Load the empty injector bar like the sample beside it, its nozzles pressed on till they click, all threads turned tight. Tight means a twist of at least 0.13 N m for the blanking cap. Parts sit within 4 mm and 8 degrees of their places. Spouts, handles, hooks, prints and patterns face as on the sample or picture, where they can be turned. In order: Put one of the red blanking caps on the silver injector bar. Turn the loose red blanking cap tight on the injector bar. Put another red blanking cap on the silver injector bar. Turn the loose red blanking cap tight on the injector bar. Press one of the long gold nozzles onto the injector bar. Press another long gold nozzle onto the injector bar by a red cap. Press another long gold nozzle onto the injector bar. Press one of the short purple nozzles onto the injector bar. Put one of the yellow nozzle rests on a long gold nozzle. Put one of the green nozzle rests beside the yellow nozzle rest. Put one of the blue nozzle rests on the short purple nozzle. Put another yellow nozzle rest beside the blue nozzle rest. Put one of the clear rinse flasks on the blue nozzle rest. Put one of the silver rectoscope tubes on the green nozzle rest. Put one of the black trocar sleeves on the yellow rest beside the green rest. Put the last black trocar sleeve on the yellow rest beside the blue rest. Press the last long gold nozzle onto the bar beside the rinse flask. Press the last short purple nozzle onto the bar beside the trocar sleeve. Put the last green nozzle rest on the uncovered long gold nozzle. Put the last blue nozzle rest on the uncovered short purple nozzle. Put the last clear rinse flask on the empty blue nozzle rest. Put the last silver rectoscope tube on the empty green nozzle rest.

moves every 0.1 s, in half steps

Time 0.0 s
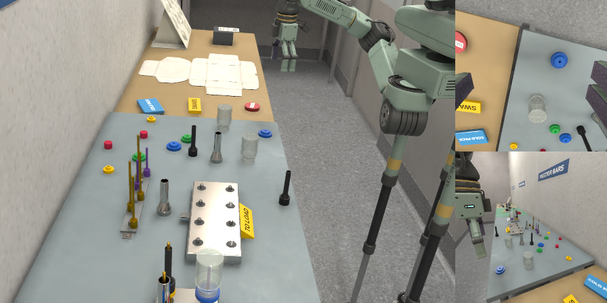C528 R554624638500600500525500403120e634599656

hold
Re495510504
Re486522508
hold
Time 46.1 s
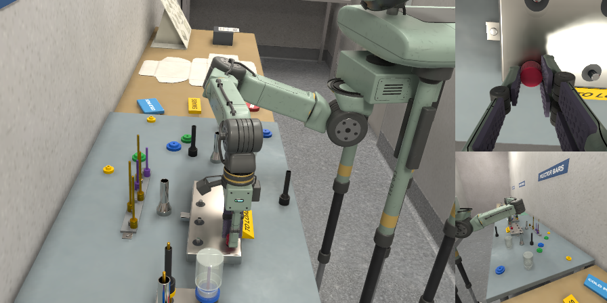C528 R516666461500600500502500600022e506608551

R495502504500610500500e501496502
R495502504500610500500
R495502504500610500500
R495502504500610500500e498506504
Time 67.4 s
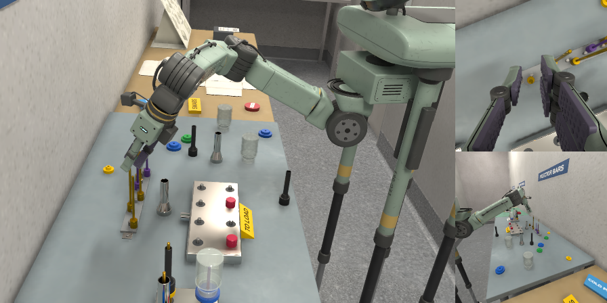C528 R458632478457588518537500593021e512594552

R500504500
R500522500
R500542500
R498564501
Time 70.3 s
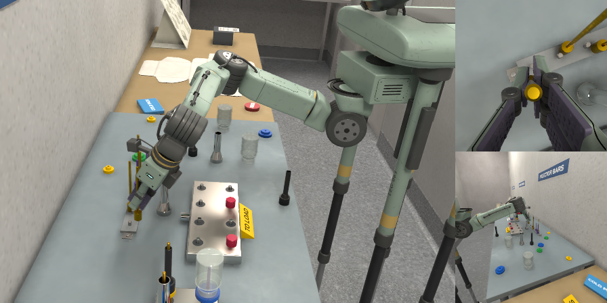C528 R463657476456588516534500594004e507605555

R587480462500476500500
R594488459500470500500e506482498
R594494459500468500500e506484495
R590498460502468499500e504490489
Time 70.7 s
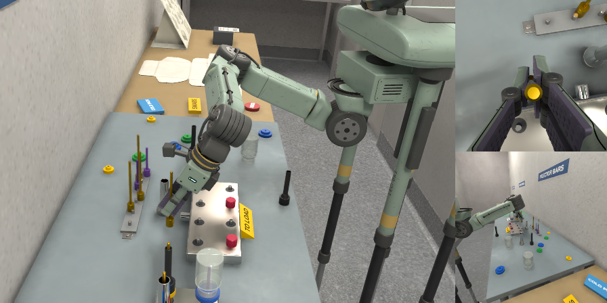C528 R480655468453588507515500599004e508601554

R578500467500474497500e502496486
R567500470499482498500e502496483
R549502478500490500500
R534504485500492500500
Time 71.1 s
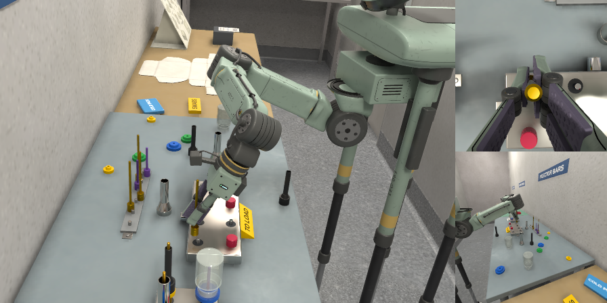C528 R495655461452588500500500600004e509600551

R517502492
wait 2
R500500500
hold
R500502500502500499500
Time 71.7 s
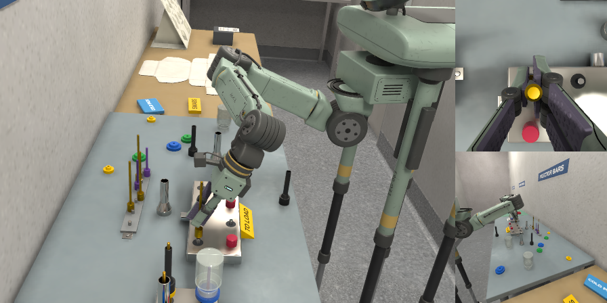C528 R496655461453588499499500600004e509600550

R499504498
R499506498502500499500
R499508498
R498508501
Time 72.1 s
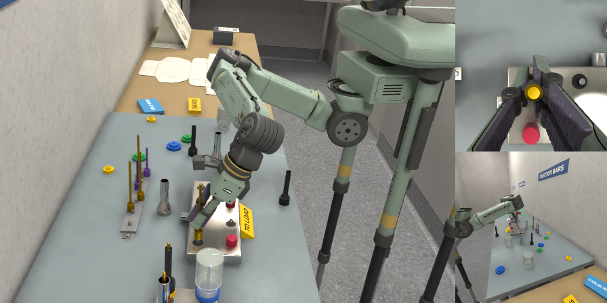C528 R496657461454589500499499600004e509601549

R498510501
R500510500
R500510500
R500508500
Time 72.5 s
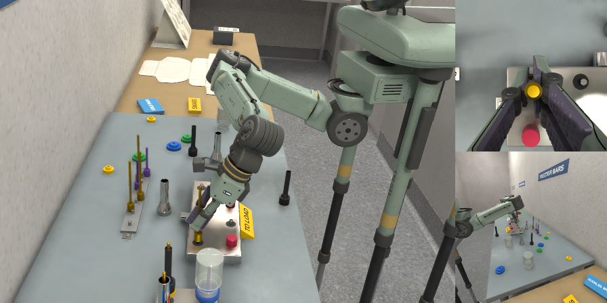C528 R496658461453588500499499600004e508602549

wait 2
R500510500
R500514500
R500518500500500497500
R497522500
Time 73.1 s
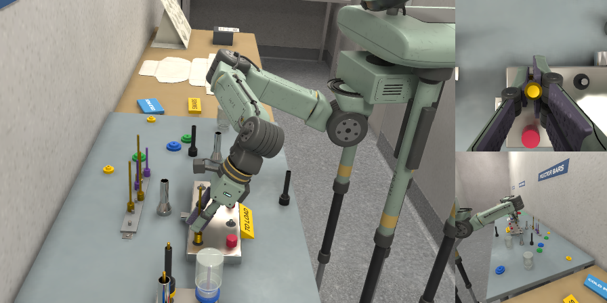C528 R496659461453588500499499600004e508602549

R497532500501500494500
R497540500501500494500
R497540500
hold
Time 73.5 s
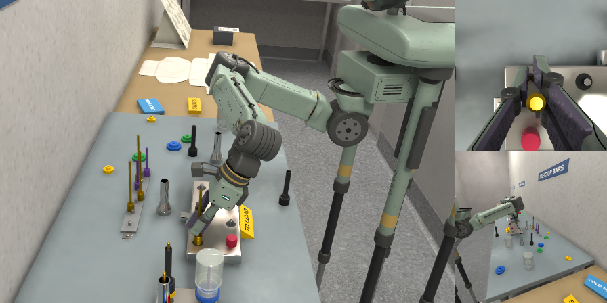C528 R496661461455589501499499600004e507604549

hold
hold
hold
R500516500500500500500e500498503
R500508500e503492500
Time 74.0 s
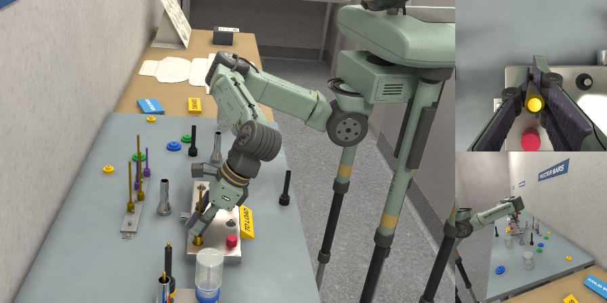C528 R496661461454589500499499600003e508604549

R502502499500500503500
R502498499
hold
hold
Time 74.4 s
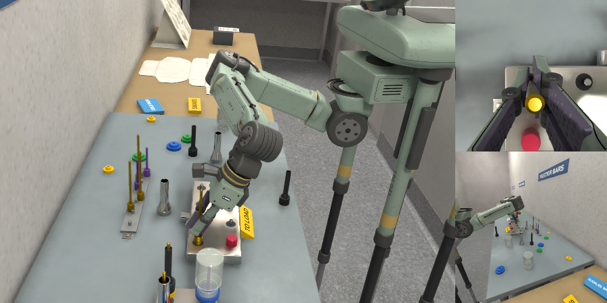C528 R496661461454589501499499600003e508603549

R500500500500500500516
hold
hold
hold
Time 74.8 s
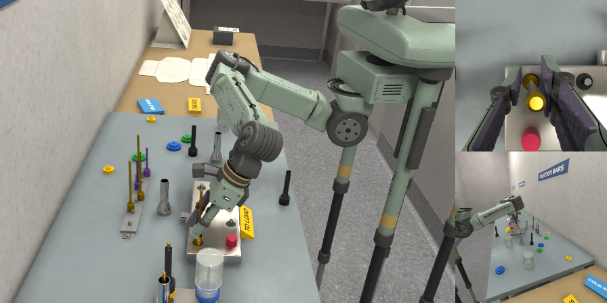C528 R496661461454589501499499600022e508603549

hold
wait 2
R500478500
R500450500
R500422500500502500500
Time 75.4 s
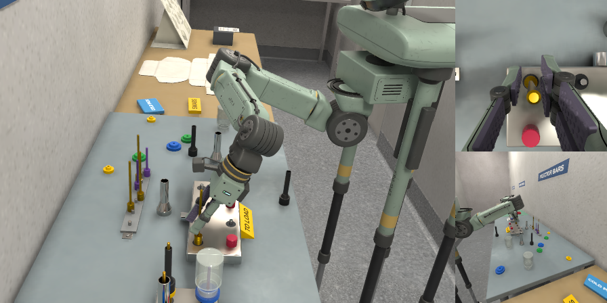C528 R496656461454589500499499600022e509601549

R498410501500504500500e519458498
R488400501500506500500e514470495
R474400505500506500500e505490494
R447422512500508500500
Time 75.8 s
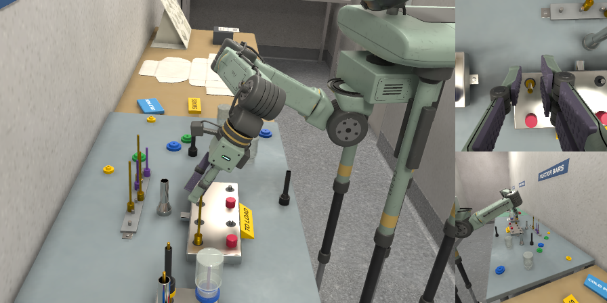C528 R494635461454589502503499600022e511595549

R422446519500510500500
R403472528501510502500
R399492536500510503500e496506521
R406502551498510501500e495506534
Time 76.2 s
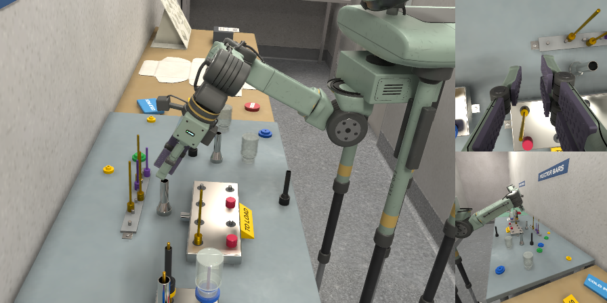C528 R475628467454589505510499600022e511595551

R416500565498508501500e496506545
R430500577500508503500e498506557
R444502582500508503500e500506563
R454506579500506500500e501508562
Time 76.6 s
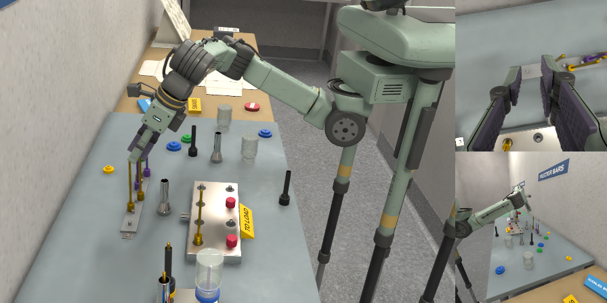C528 R459628483454588508516500599022e511597562

R465510566500504500500
R478518544
R488524527
R496516511
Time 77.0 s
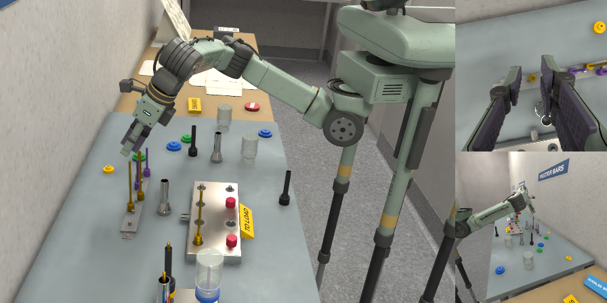C528 R454631493454588508518500598022e511599571

R497506502500502500500
hold
hold
R500520500
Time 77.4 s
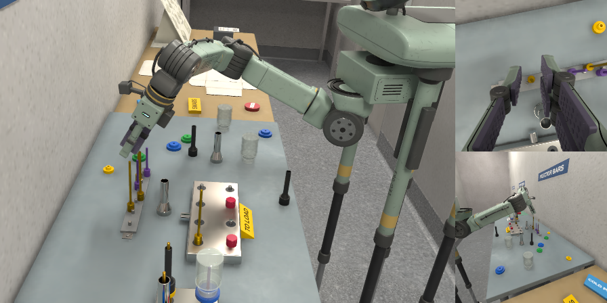C528 R454632493454588509519500598022e510600571

R497544500
R496568501e491526512
R498580501e491530514
R501584502e490536513
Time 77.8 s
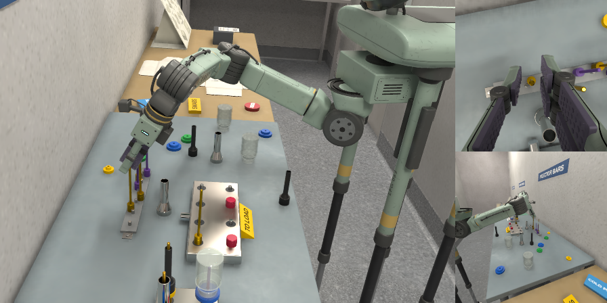C528 R453645493454588509519500598022e509605573

R500582500e490538510
R500572500501500502500
R502558499
R502544499
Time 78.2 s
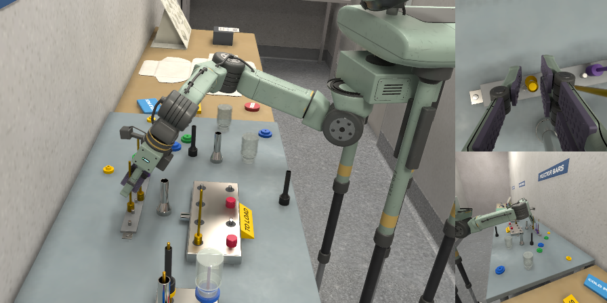C528 R453661494453588509519499598022e507612575

R500530500
R500516500
hold
R500500500
hold
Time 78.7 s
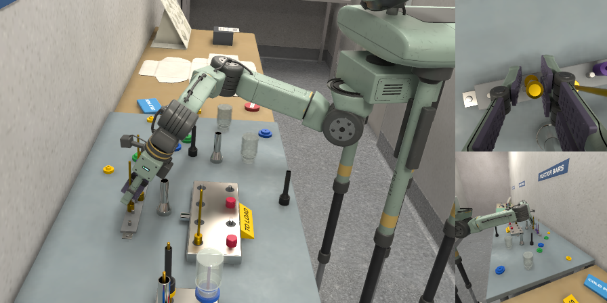C528 R453665493454588509519500598022e506615575

R500500500500498500478
hold
hold
hold
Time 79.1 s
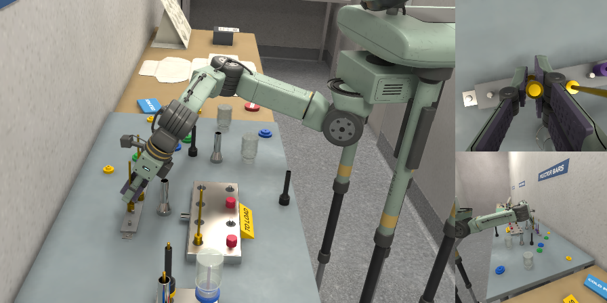C528 R453665493453588509518500598005e506615575

hold
hold
hold
hold
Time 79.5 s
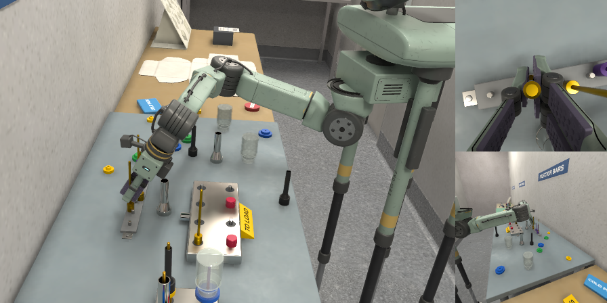C528 R453665493453588509518500598004e506615575

hold
hold
R500476500
R503450498
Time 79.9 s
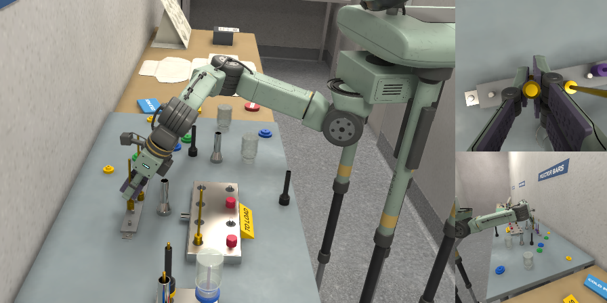C528 R453662493453588509518500598004e506614575

R517428492500498500500e510460493
R536424485500494500500e511456492
R565442474500490500500e510464493
R589470466500488500500e506478491
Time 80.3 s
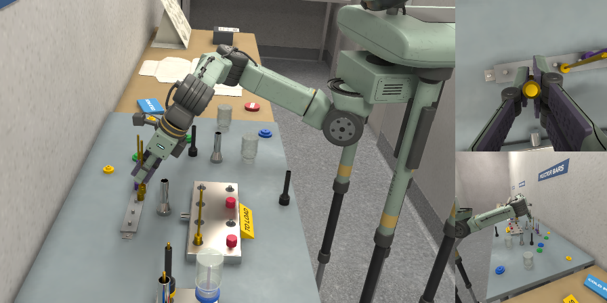C528 R464648489453588506513500599004e508606574

R603490478500488500500e507484502
R604500499500488497500e509490518
R598502527500488497500e512494539
R591506544500488497500e515498554
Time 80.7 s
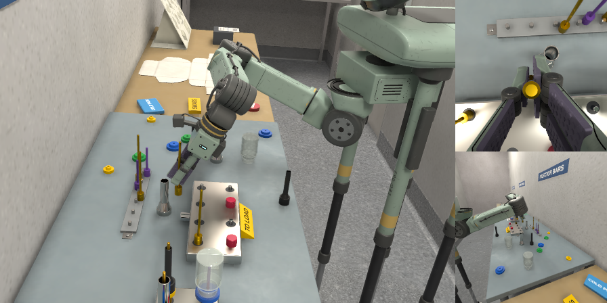C528 R482648489452588502505500600004e510604578

R574516549500490497500
R557528542502494499500
R535536526
R515534514499498498500
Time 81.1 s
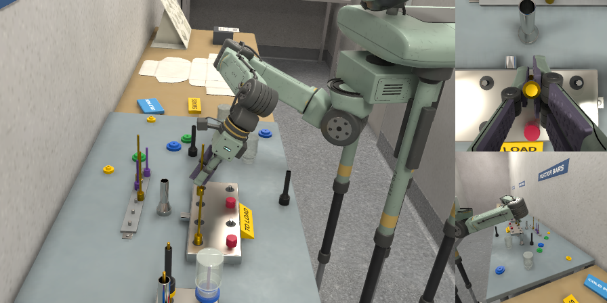C528 R495653498452588500499499600004e513606587

R504522505
hold
hold
hold
R502502499503500500500
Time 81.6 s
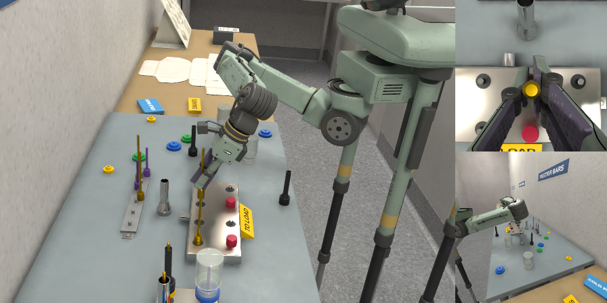C528 R496655498453588499499500600004e512607588

R500506497
R500506497
R500506500
R500508500
